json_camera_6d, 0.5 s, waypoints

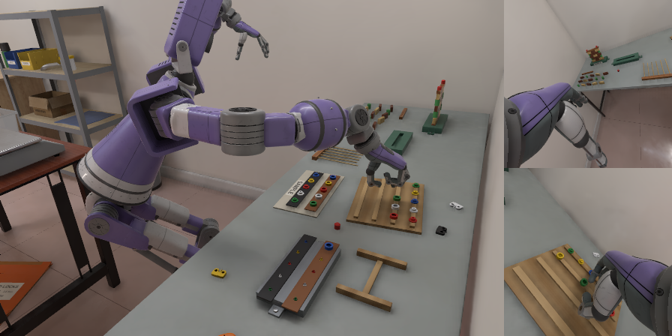R 356 54 977, 6 90 43, 99 0 -13, 12, tips 17 28 107, 17 66 108, 6 43 74, -10 40 66. L 0 -453 1489, 6 90 43, -99 11 -9, 96, tips 15 12 123, 21 -106 124, 4 -106 125, -13 -107 122. Camera 541, -6 -90 -43
{"right": {"position": [0.356, 0.054, 0.977], "rotation": [0.117, -0.436, 0.892, 0.992, 0.001, -0.130], "gripper": 0.012, "thumb": [0.017, 0.028, 0.107], "index": [0.017, 0.066, 0.108], "middle": [0.006, 0.043, 0.074], "ring": [-0.010, 0.040, 0.066]}, "left": {"position": [0.000, -0.453, 1.489], "rotation": [0.132, 0.420, -0.898, -0.989, 0.113, -0.093], "gripper": 0.096, "thumb": [0.015, 0.012, 0.123], "index": [0.021, -0.106, 0.124], "middle": [0.004, -0.106, 0.125], "ring": [-0.013, -0.107, 0.122]}}

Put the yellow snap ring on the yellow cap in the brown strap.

{"right": {"position": [0.423, 0.029, 1.045], "rotation": [0.118, -0.435, 0.892, 0.991, -0.004, -0.133], "gripper": 0.012, "thumb": [0.017, 0.028, 0.107], "index": [0.017, 0.066, 0.108], "middle": [0.006, 0.043, 0.074], "ring": [-0.010, 0.040, 0.066]}, "left": {"position": [0.000, -0.453, 1.489], "rotation": [0.132, 0.419, -0.898, -0.989, 0.113, -0.093], "gripper": 0.096, "thumb": [0.015, 0.012, 0.123], "index": [0.021, -0.106, 0.124], "middle": [0.004, -0.106, 0.125], "ring": [-0.013, -0.107, 0.122]}}
